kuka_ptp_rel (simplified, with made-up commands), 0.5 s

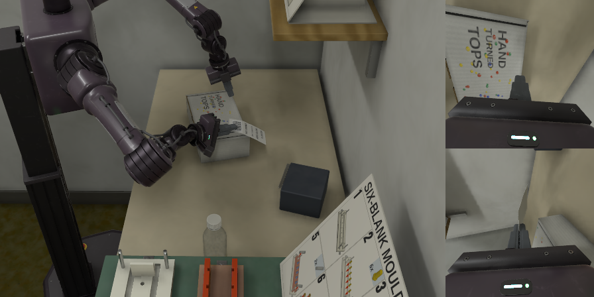R joints 45 65 -106 121 54 -29 -41, 499 -176 168, 94 23 -24, -24 -6 -97, 0. L joints 102 15 -118 85 -59 0 64, 571 45 151, 26 -3 -97, 96 -11 26, 0. Torso joints 838. Base. Camera 48 -1420 1174, 24 73 -64, 94 -33 -2

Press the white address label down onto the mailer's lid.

R: PTP_REL {A1 -1.36, A2 -13.13, A3 -3.12, A4 1.22, A5 3.14, A6 -1.54, A7 -11.24}
R: GRIP(0.5)
L: GRIP(0.3)
